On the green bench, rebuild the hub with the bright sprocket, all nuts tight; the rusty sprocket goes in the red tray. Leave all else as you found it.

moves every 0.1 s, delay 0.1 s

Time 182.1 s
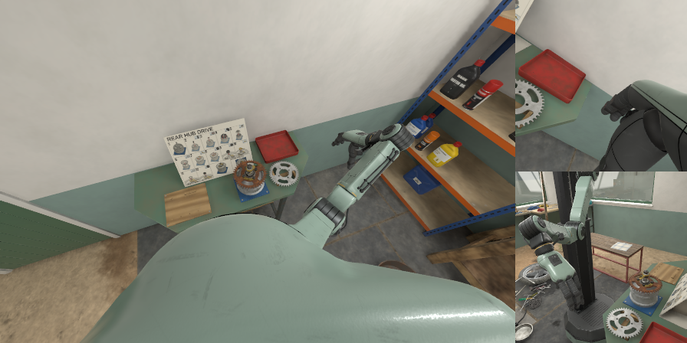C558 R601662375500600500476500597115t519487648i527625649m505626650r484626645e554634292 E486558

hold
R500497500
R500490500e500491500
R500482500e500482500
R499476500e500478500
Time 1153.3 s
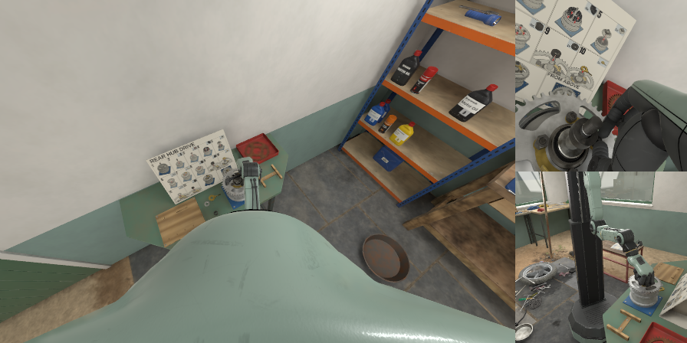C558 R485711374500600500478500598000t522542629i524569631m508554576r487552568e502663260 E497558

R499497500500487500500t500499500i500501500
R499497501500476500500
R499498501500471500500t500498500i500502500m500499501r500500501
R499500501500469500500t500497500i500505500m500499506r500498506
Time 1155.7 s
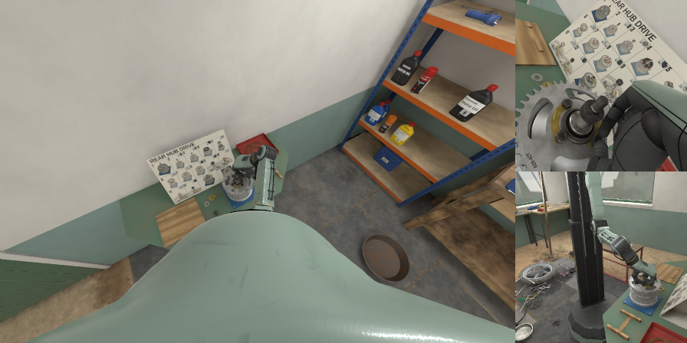C558 R484711375500600500417500555000t523542628i525569631m508552585r487548576e505659275 E497558

R502500499501534500500m500500496r500500497
R502500500500532500500m500500496r500501497
R502500499500530500500i502490495m500500496r500501497
R502500499501529500500
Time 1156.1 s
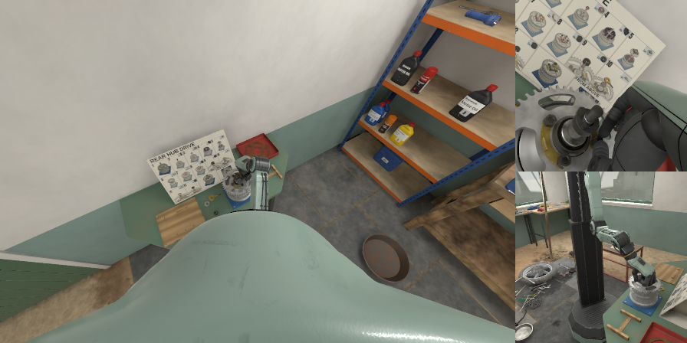C558 R485711375500600499454501589000t523542628i524569631m508552580r487549572e503662264 E497558

R502500500501522500500m500501497r500501497
R501500500501510500500
hold
Rm500501499r500502499
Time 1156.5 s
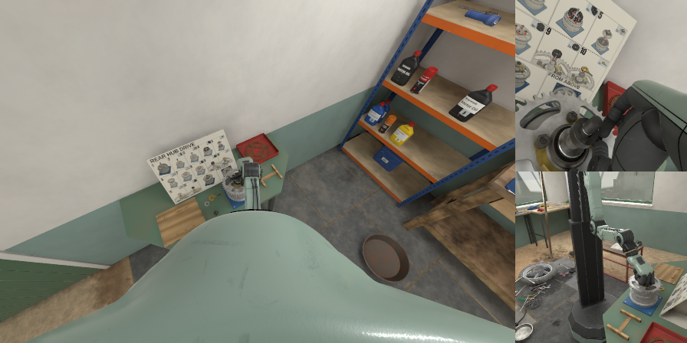C558 R485711374500600501478499598000t523542628i524569631m508553576r487550568e502663260 E497558

hold
R500500500t500504498i501495498r500501500
R500498500499500500500t500499500i500499500m500499501r500498501
R500497500499493500500i500501500
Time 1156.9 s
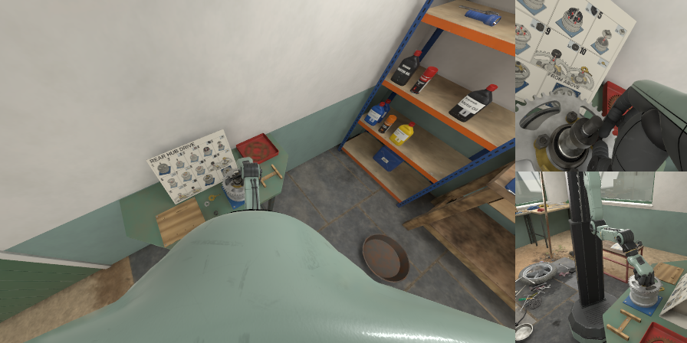C558 R485711374500600500478500598000t523542628i525569632m508554576r487551568e502663260 E497558

R499498501500481500500r500499500
R499498501500473500500t500498500i500502500r500500501
R499498501500470500500t500497500i500505499m500499506r500499505
R499500501500468500500t500498500m500500507r500499507
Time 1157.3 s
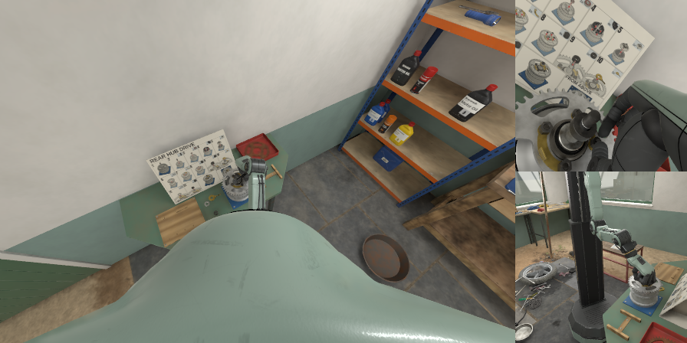C558 R484710375501600500445500583003t523540628i524571631m508552578r487550570e503661266 E497558

R499501501499467500500m500500507r500499507
R499500501499467501500i499500500m500500507r500499506
R498501500499464501500m500500506
R498503500500461500500t500501500
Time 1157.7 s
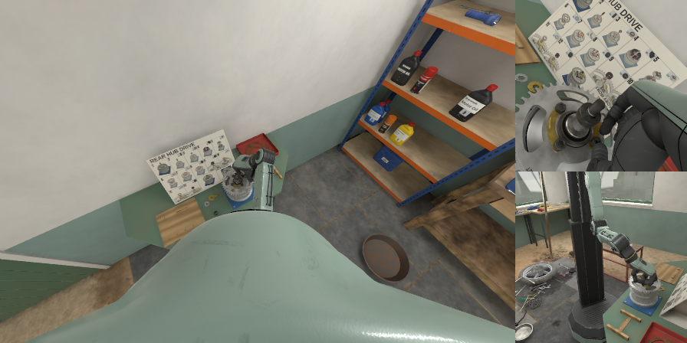C558 R484710375500600500410500544005t523539628i524574630m508552588r487548578e506657280 E497558

R499503500500466500500r500500501
R499501500499482500500
R500500500499495500500
hold
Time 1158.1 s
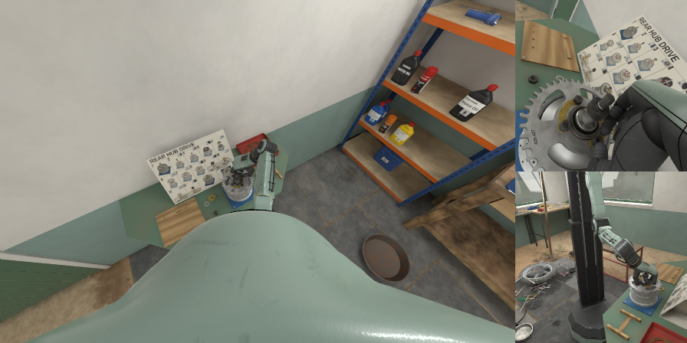C558 R483711375500600501401500514004t523540628i524574630m508552589r487548579e507653289 E497558

hold
hold
R500500500500501500500i500499500
Rt500504500i501496500
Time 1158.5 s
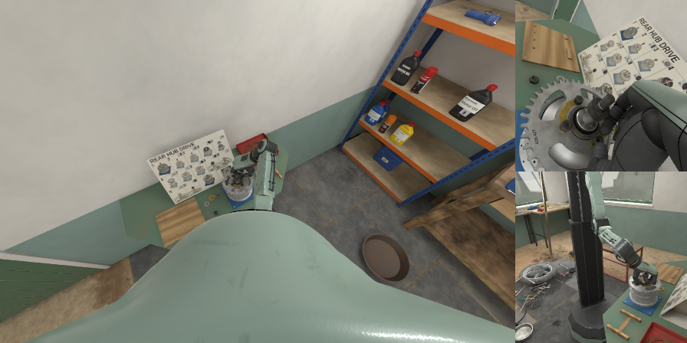C558 R483711375500600501401500515004t523540628i524573630m508552589r487548579e507653289 E497558

R500500500500502500500i501495500
R500500500500503500500i501495500
R500500500500507500500t499498500i500495500
R501500500500514500500t500501499i500498499
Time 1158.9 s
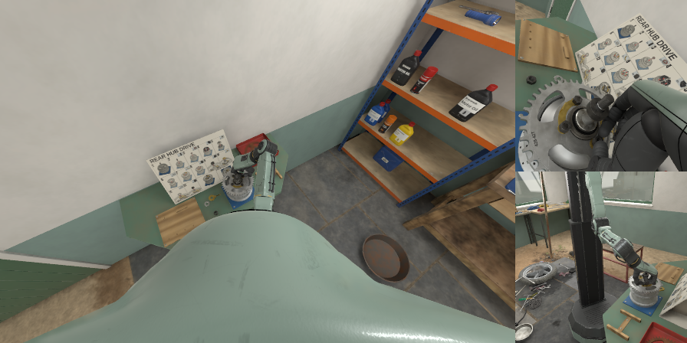C558 R483711375500600500402500521000t522542629i525569631m508552589r487548579e507654288 E497558

R502500500500526500500t501505498i501496497m500500497r500501497
R502501499500535500500t501508496i501493495m500500496r500500496
R503500499500537500500
R502500499500536500500t501509496i502491495m500500496r500500497
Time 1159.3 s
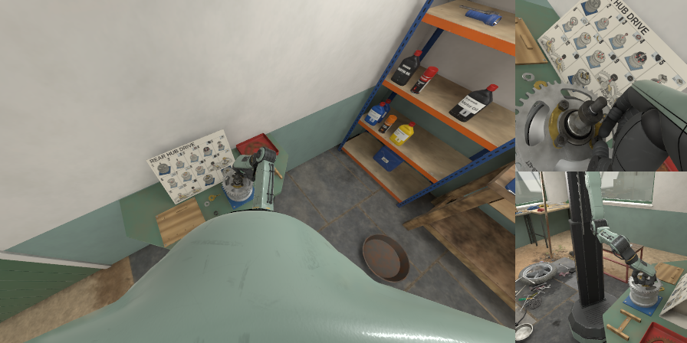C558 R484711375500600499422500562000t522542628i524570631m508553586r487548576e505659275 E497558

R501500499501534500500m500500496r500500497
R501500499501532500500m500500496r500500497
R501500499501530500500m500500496r500501497
R501500499501529499500m500500496r500501497
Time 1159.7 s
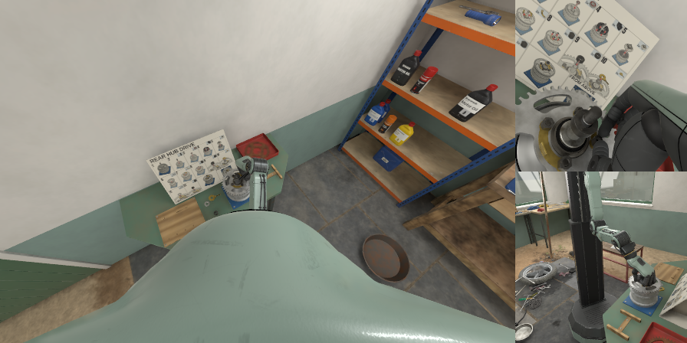C558 R485711374500600500461500592000t523542628i525569631m508553580r487549572e503662263 E497558

R500500500500520499500
Rm500501497r500501497
hold
hold
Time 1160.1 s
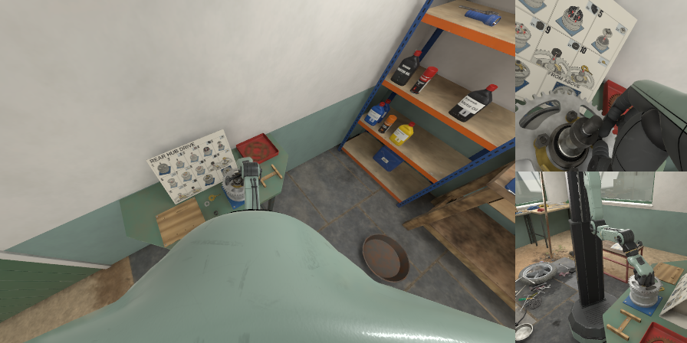C558 R485711374501600500478500597000t523542628i525569631m508554576r487550569e502663261 E497558

R500499500t500505497i500494497
R499497500500498500500t500501499i500499499m500500501r500500501
R499497501500488500500t500499500i500501500
R500497501500477500500
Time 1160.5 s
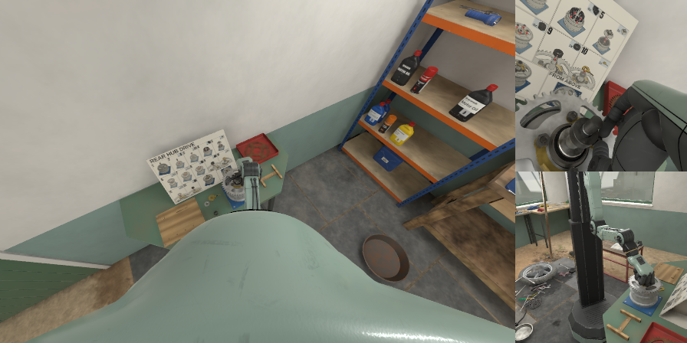C558 R485710374501600500470500595000t522542628i525569630m508554577r487550569e502662262 E497558

R500498501500473501500t500497500i500504500m500499503r500499503
R499499501500470501500t500497500m500499507r500499506
R499500501500468500500i499503500m500499509r500499507
R499501501500467500500m499500507r500499506
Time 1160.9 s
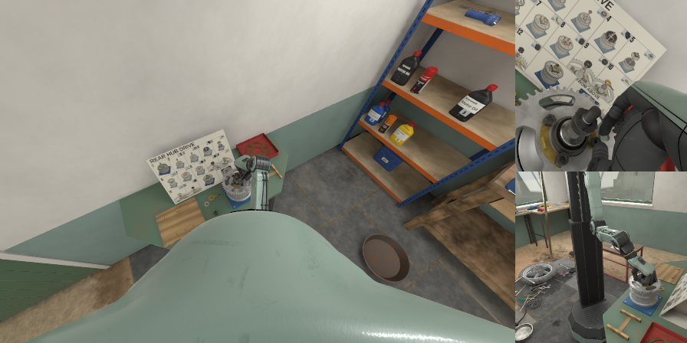C558 R484710375501600501431500573004t522539628i524573630m508552584r487549575e504660270 E497558

R498502500499465500500m499500505r500499504
R499502500499462500500r500500503
R499503500499461500500m500500502
R499502500499472501500
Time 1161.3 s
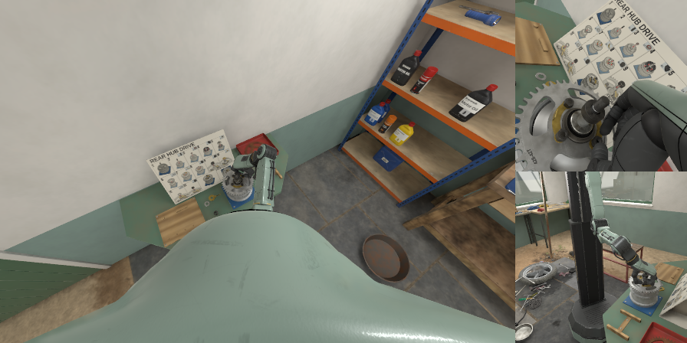C558 R484711375501600501403500524005t522539628i524574631m508552589r487548579e507655286 E497558

hold
hold
R500499498500500500500
R500500499
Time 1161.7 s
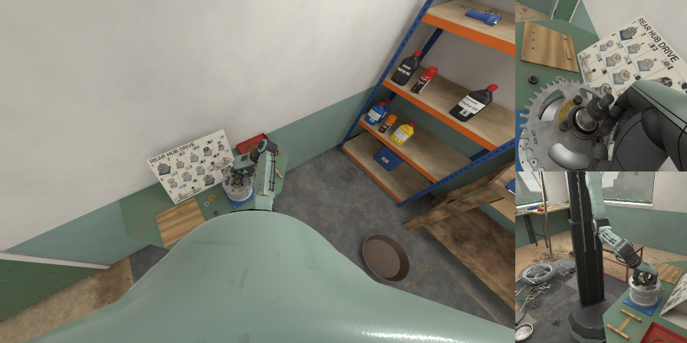C558 R483711375500600501401500514005t522539628i524574631m508552589r487549579e507653290 E497558

Ri500499500
Rt500504501i501496500
R500500500500501499500i501495500
R500499500500502499500t500504500i501495500
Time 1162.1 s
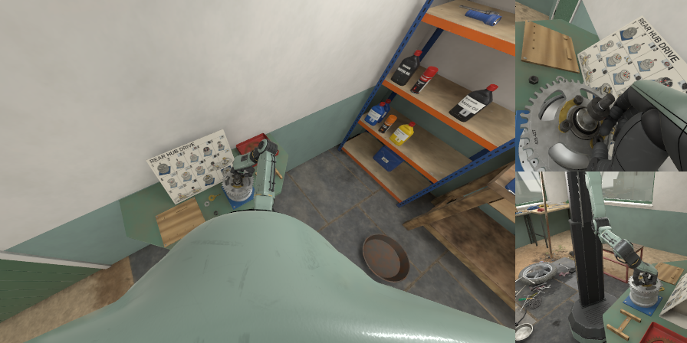C558 R483711375500600501401500515001t522542629i525571631m508552589r487549579e507653289 E497558

R500499500500502500500t500503500i500495500
R500500500500506500500t500500499i500499499
R501500500500512500500t501503497i501496497m500500498r500500498
R501500500500522500500t501507496i501493496m500500496r500500496
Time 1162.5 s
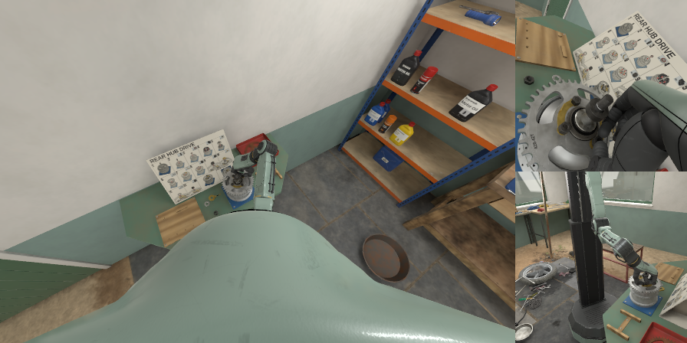C558 R484711375500600500403500525000t522542629i525569631m508552589r487549579e507655286 E497558

R501500500500533500500t501508496i501492495
R502500499500537500500t501509496i502491495m500500496r500500497
R502500499501535500500m500500496r500500497
R502500499501534500500m500500496r500500497
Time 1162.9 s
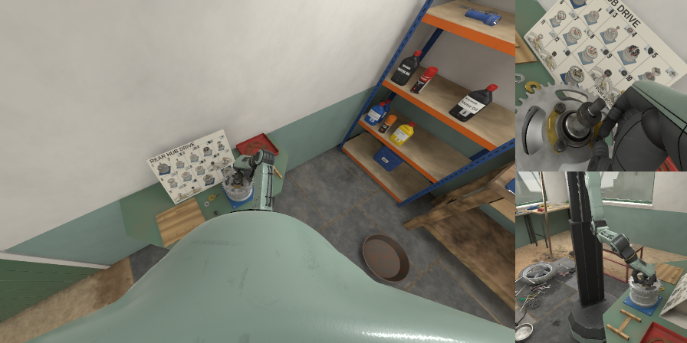C558 R484711375500600500428500570000t523542629i525569631m508552583r487549574e505660272 E497558

R501500499500532500500m500500496r500500497
R501500499500530500500m500500496r500501497
R500500499501529500500
R499500499501523499500m500501497r500501497
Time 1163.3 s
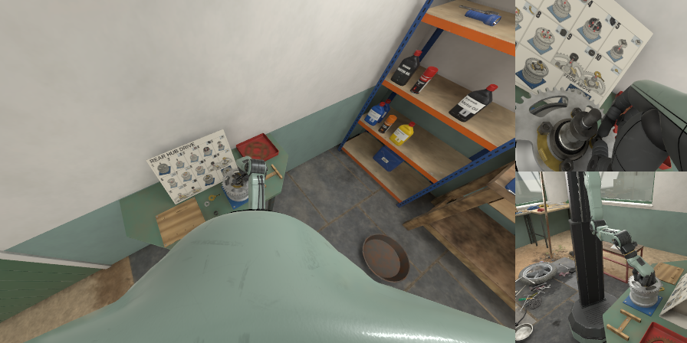C558 R485711374500600500468500595000t523542629i526569631m508552578r487550571e502662262 E497558

R499500500500511500500
hold
R500500500500500500500m500501499r500502499
hold
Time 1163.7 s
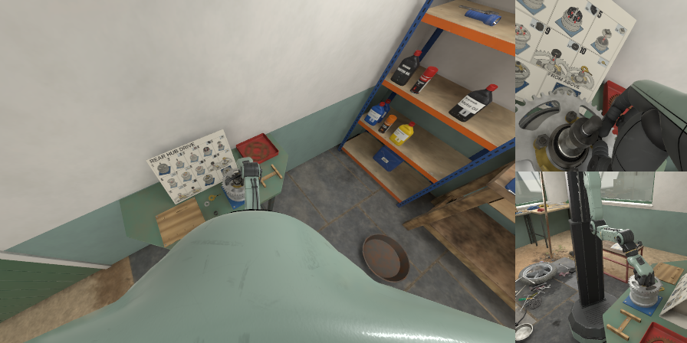C558 R485711374500600500478500598000t523542629i526569631m508554576r487551568e502663260 E497558

R499499500t500505498i500494497r500501500
R499498500t500501500i500499500m500499500r500499501
R499497501500495500500t500499500i500501500m500499501r500498501
R499497501500484500500
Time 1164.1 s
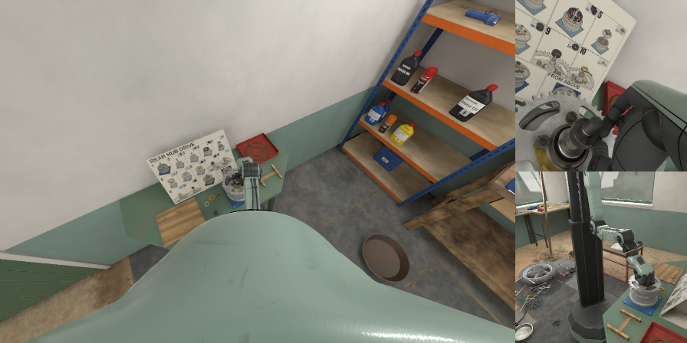C558 R485711374500600500475500597000t523542629i525569631m508553576r487551569e502663261 E497558

R499498501500475500500t500499500i500502500
R500499501500470500500t500497500i499504500m500499506r500499505
R500500501500468500500t500498500m500500507r500499507
R500500501500468500500m500500507r500499507
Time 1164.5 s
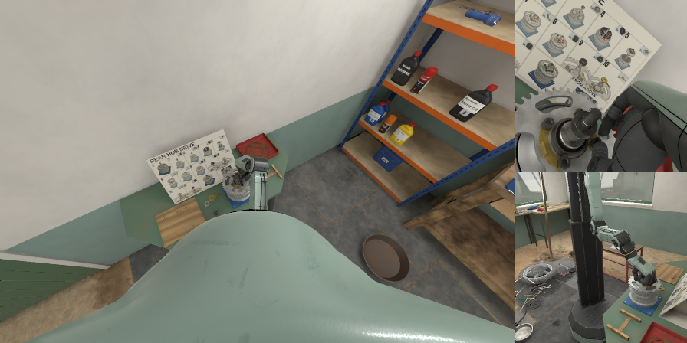C558 R484710375501600501437500577004t523540629i525573631m508552582r487549573e504661269 E497558

R499500501499467500500m500500507r500500505
R499501500499464500500r500500504
R499503500499461500500m500500504
R498503500499464501500
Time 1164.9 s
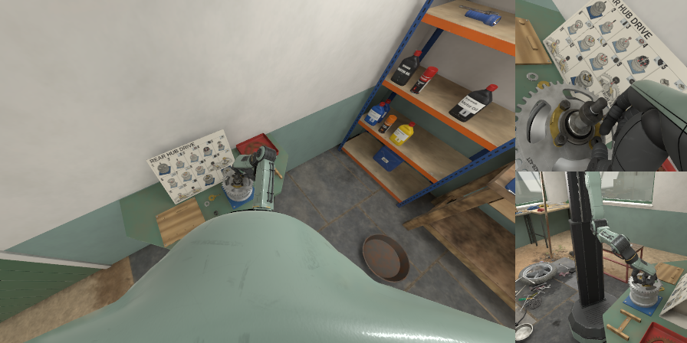C558 R484711375501600501406500533005t523539629i524574631m508552589r487549579e506656284 E497558

R499501501499479501500
R500500500
R500500499500499500500
hold
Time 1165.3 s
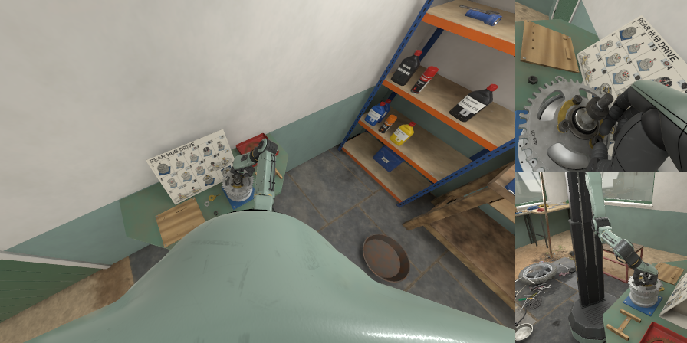C558 R483711375500600501401500514005t523539629i524574631m508552589r487549579e507653290 E497558

hold
R500501500500501500500t500502500i500497500
R500501500500502499500t500505500i500494500
R500500500
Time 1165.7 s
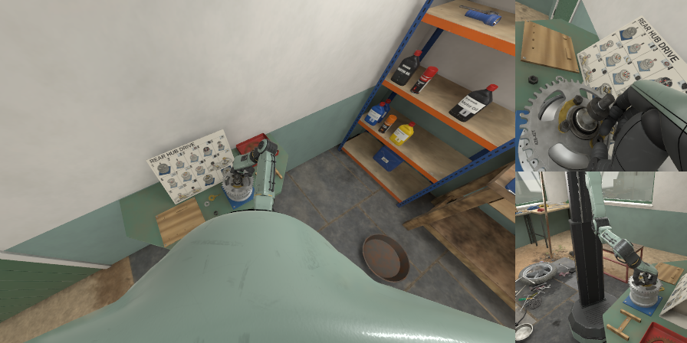C558 R483711375500600501401500515001t523541629i524571631m508552589r487549579e507653289 E497558

R500499500500503500500t500504500i501494500
R500500500500508500500t500500498i500498498
R501500500500514500500t501504496i501495496m500500497r500500498
R501501500500525500500t501508495i501492495m500500496r500500496
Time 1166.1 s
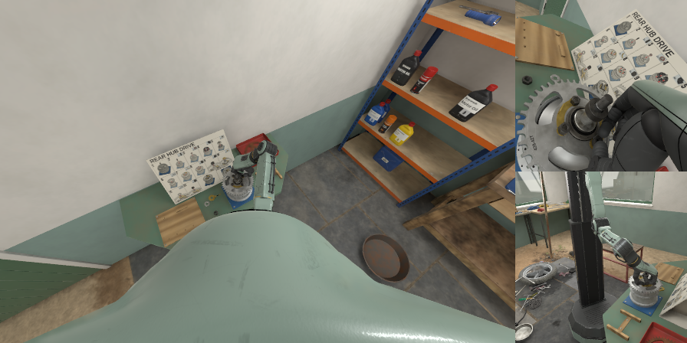C558 R484711375500600500404500527000t522542628i524569631m508552589r487549579e507655286 E497558

R502500499500535500500
R503500499500537500500t501509496m500500496r500500497
R502500499500535500500i502491496m500500496r500500497
R501500499501533500500m500500496r500500497
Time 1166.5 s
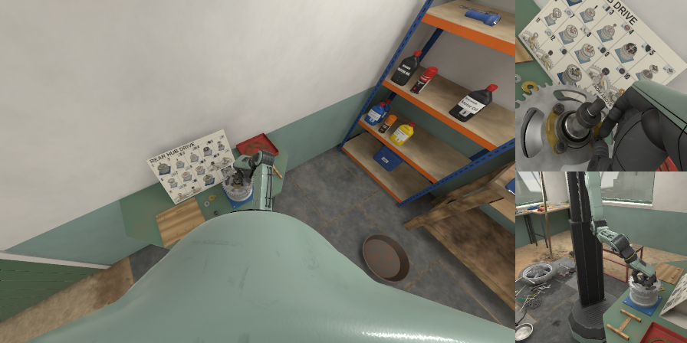C558 R484711375500600499431501572000t523542629i524569631m508553583r487549574e505660271 E497558

R501500499501531500500m500500496r500500497
R501500499500530500500m500500496r500501497
R501500499500529500500
R500500499501520499500m500501497r500501497
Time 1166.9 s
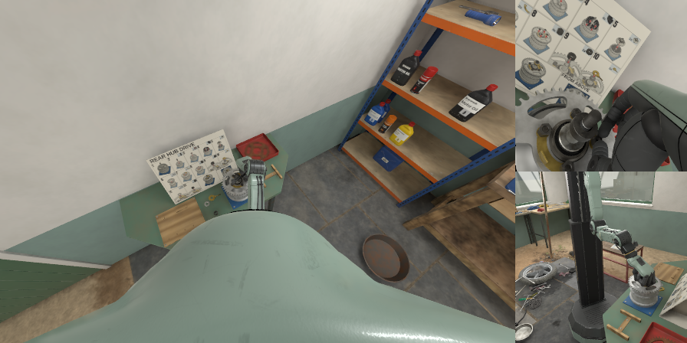C558 R485711374500600499471500596000t523542629i525569631m508553578r487550571e502662262 E497558

R499500500
R499500500500501500500
Rm500501499r500502499
Rt501508496i501492495
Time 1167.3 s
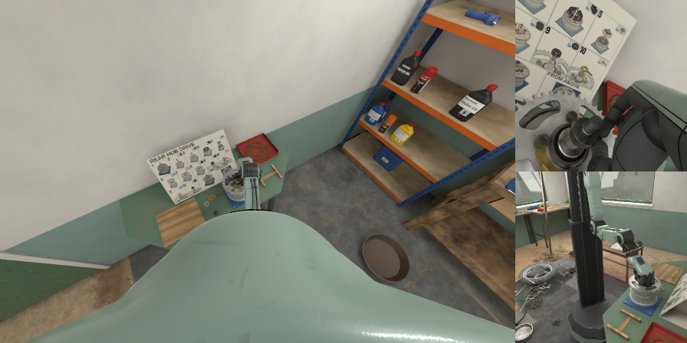C558 R485711374500600500478500598000t523542629i525569631m508554576r487551568e502663260 E497558

R499499500t500504498i500496498r500500499
R499498500t500499500i501500500m500499501r500498501
R499497501500491500500i500501500
R499497501500480500500
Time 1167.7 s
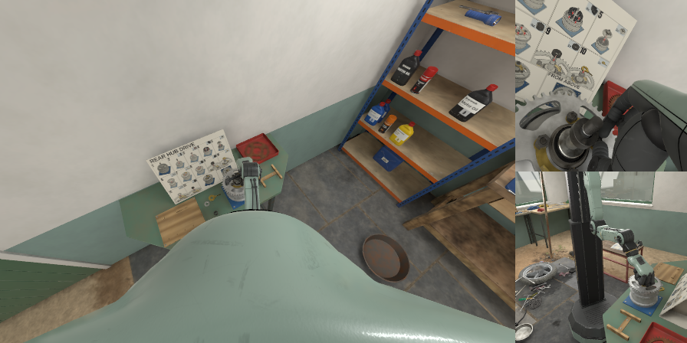C558 R484711374500600500472500596001t523541629i525569631m508554577r487550569e502662261 E497558

R500498501500474500500t500498500i499504500m500500502r500500502
R500499501500470500500t500497500i500504500m500499506r500499506
R499500501500468500500t500498500i500503500m500499509r500499507
R500500501499467500500m500499508r500499507
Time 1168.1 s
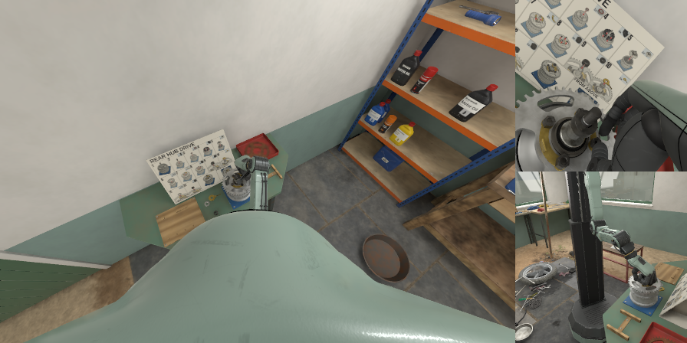C558 R484710375501600501434500575005t523539629i524573631m508552583r487549574e504661269 E497558

R500501500499466500500m500500506r500500505
R499502500499464501500
R498503500499461501500m500500502
R499502501500468500500r500500501
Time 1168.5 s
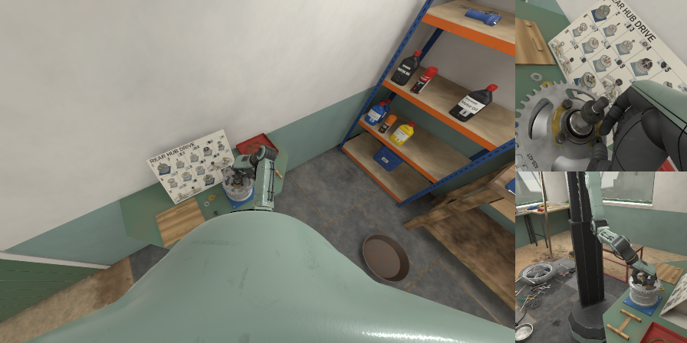C558 R484711375500600501404500528005t523539629i524573631m508552589r487549579e507655285 E497558

R500501501500484500500
R500500499
hold
R499500499499500500500
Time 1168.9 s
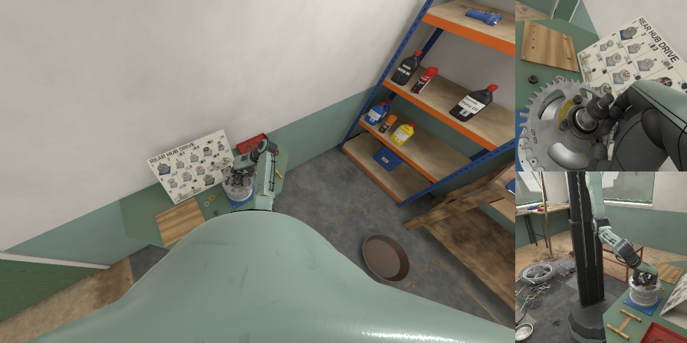C558 R484711375500600501401500514005t523539629i524573631m508552589r487548580e507653290 E497558

hold
hold
hold
Rt500501500i500498499
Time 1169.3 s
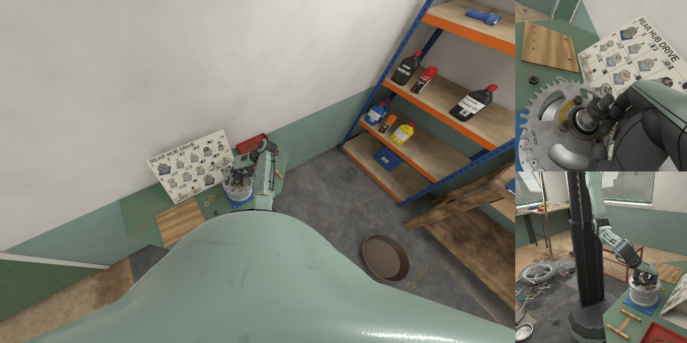C558 R483711375500600500401500514005t523539629i524573631m508552589r487548580e507653290 E497558

R501500500500501500500t500505500i500494499
R501500500500502500500
R500500500500503500500i500495500
R500500500500508500500t500500499i500499499
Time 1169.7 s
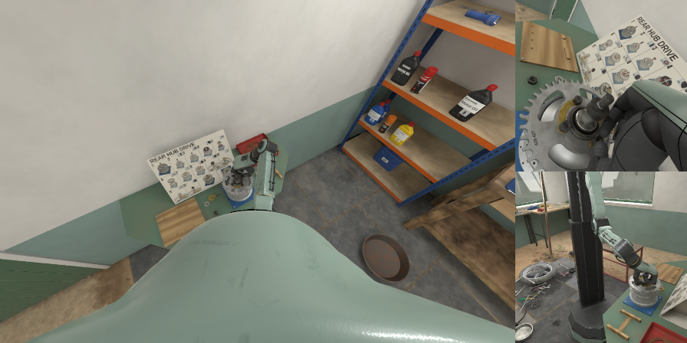C558 R483711375500600500401500517000t522542629i524569631m508552589r487548580e507653289 E497558

R501501500500514500500t500503497i501496497m500500498r500500498
R501501500500525499500t501507496i502493496m500500496r500500496
R502500499500535499500t501508496i502492496
R502500499501537500500i501491496m500500496r500500496
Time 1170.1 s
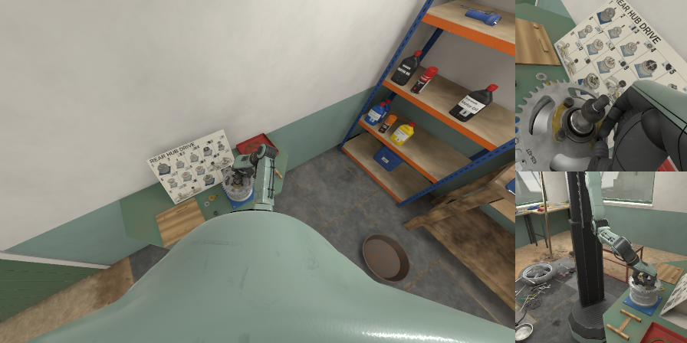C558 R484711375501600499414501551000t523542628i525569631m508552586r487549576e506658278 E497558

R502500499501535500500m500500496r500500497
R502500499501534500500t501508496m500500496r500500497
R501500499501532500500m500500496r500501497
R501500499500530500500
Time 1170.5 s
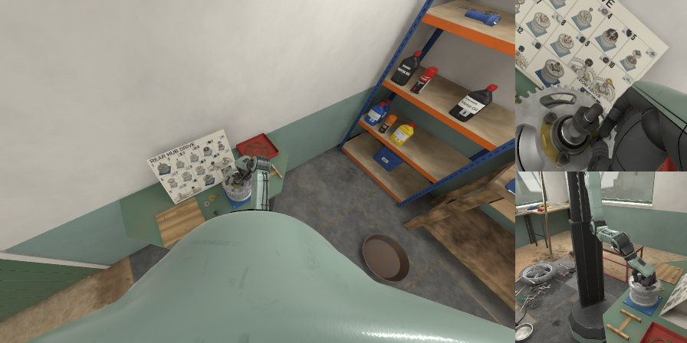C558 R485711375500600500451500587000t522542629i524569631m508552581r487549572e503662265 E497558

R501500499500528500500m500500496r500501497
R501500500501520499500
Rm500501498r500501497
R500500500500501500500
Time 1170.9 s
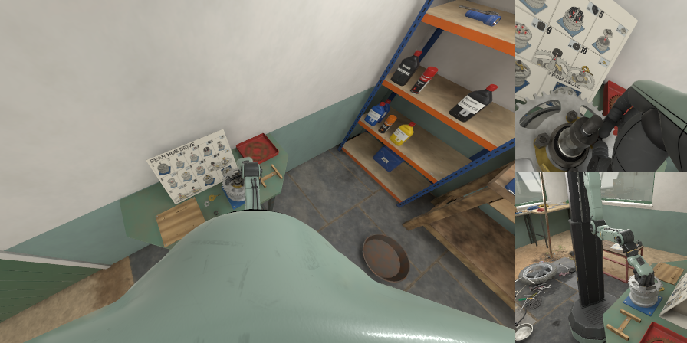C558 R485711375501600500478500598000t523542629i524568631m508552577r487550569e502663261 E497558

Rm500502499r499501498
hold
Ri502492496r500501500
R499499500t500504498i501497498m500499500
R499498500t500499500i499500500m500499501r501500501
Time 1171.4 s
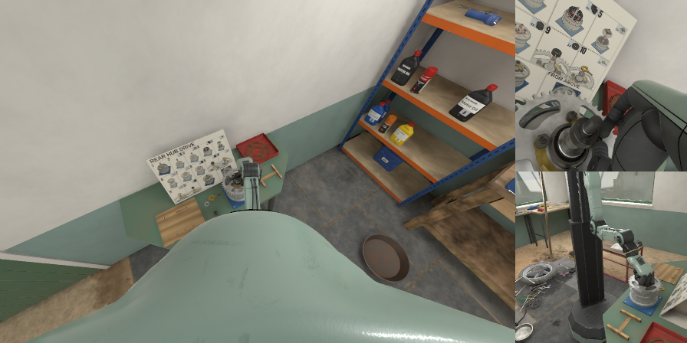C558 R485711374500600500478500598001t523542629i525569631m508554576r486551567e502663261 E497558

R499497500500491500500i499501500r500499500
R499497500500480500500
R499498501500473500500t500498500i500503500m500500502r500499502
R500499501500470500500t500497500i500504500m500499507r500499506
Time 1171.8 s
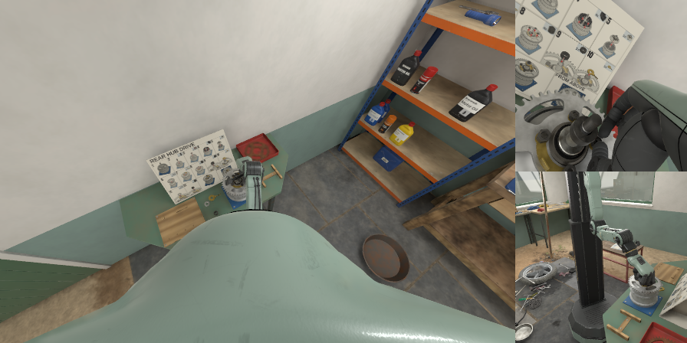C558 R485710375501600500459500591002t523541629i524569631m508553577r486551568e503662264 E497558

R500500501499468500500t500499500m500500507r500499506
R499500501499467501500m500500507r500499507
R498500501500466501500m500500506r500499506
R499502500500464500500r500499505
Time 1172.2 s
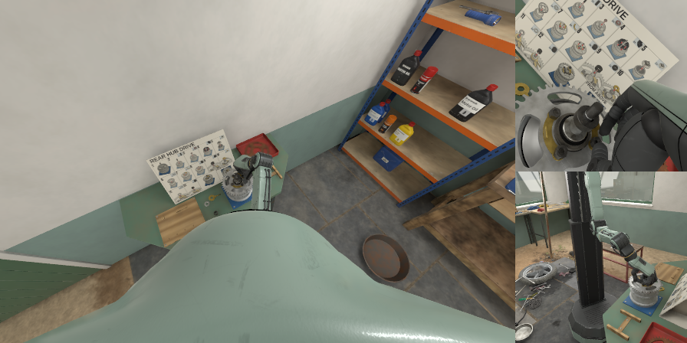C558 R484710375500600501420500561005t523539629i524573631m508553585r487549576e505659276 E497558

R499503500499461500500m500500503
R499502500499468500500
R500501501499484500500
hold
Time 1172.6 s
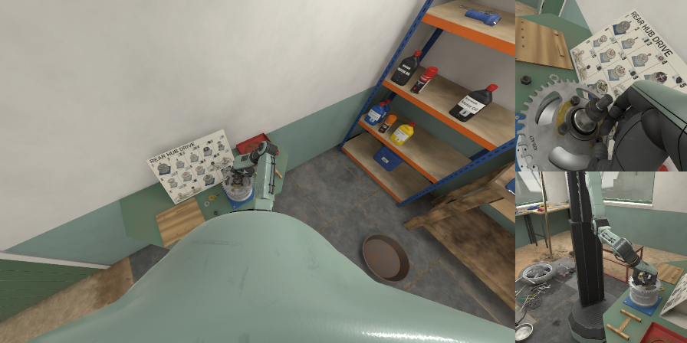C558 R483711375500600501401500515005t523539629i524573631m508553589r487548579e507653289 E497558

hold
R499499499500500500500
Rt500503500i500496500
R500501500500501500500t499505500i500494500
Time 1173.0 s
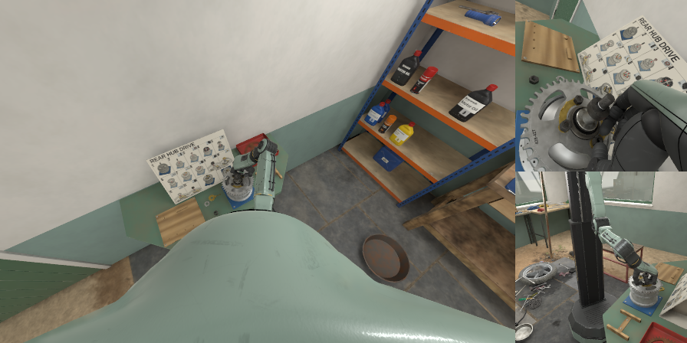C558 R483711375500600500401500514004t523539629i524573631m508553589r487548579e507653290 E497558

R501501500500502500500
R500500499500502500500t500499500i501494500
R500500499500504500500t501501498i501497498
R501500500500510500500t501505497i501494496m500500497r500500497
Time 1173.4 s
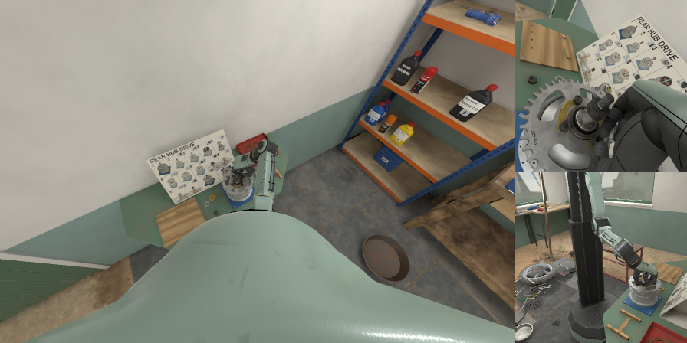C558 R483711375500600500401500517000t522541629i524568632m508553589r487548579e507654289 E497558

R502501500500519500500t501509495i501492494m500500496r500500496
R502500500500530500500t501509496
R503500499500537500500t501509496i502491495m500500496r500500497
R503500499500537500500m500500496r500500497
